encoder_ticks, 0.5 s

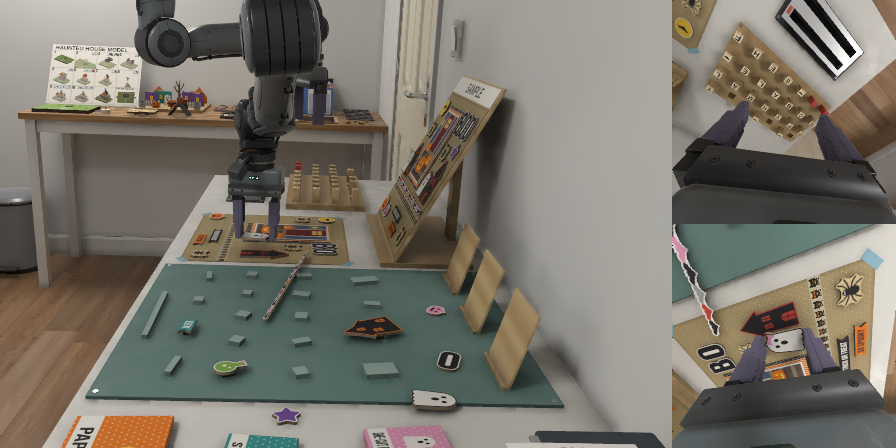R joints -8 32 -64 102 -17 -70 31, 126 -95 839, 0 0 -100, -80 60 0, 53. L joints 0 0 2 101 0 -101 -2, 430 260 993, 0 0 -100, 0 100 0, 94. Torso joints 738. Base. Camera -387 -1173 1214, 52 81 -29, 85 -53 4
1956,2408,1319,3213,1857,1254,2400,53,2045,2048,2070,3201,2047,897,2028,94,738,0,0,2048

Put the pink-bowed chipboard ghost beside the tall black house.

2008,2366,1280,3133,1847,1288,2347,48,2046,2048,2070,3201,2047,897,2027,94,738,0,0,2048
